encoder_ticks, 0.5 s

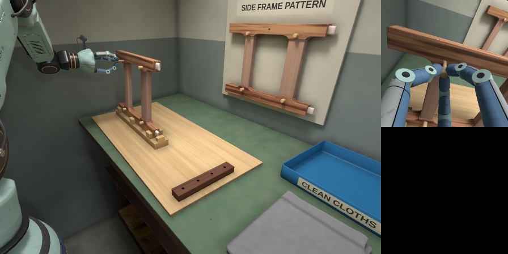R joints -61 38 88 -105 77 -125, 495 454 308, 98 -16 -10, -18 -95 -25, 8, tips 0 -12 146, 9 6 145, -11 6 145. Torso joints 222. Base. Camera 24 -461 467, 64 62 -45, 69 -72 -1
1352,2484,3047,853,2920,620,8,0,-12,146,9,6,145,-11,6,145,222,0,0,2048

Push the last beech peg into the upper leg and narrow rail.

1357,2487,3044,846,2920,168,0,0,-1,140,-5,-2,137,2,-1,138,222,0,0,2048
